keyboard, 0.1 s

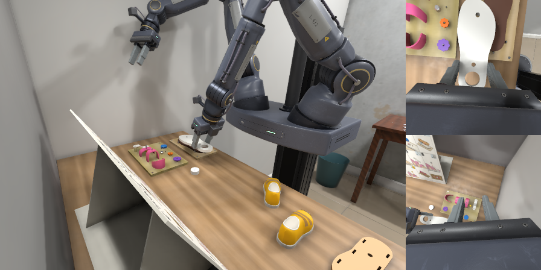R -255 18 805, -31 82 -49, -84 0 54, 35. L -1 309 698, -25 91 32, 79 1 61, 55. Base. Camera 1173, 1 37 93, 100 -2 0

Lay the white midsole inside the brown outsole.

L> a2 f2 w16 x10
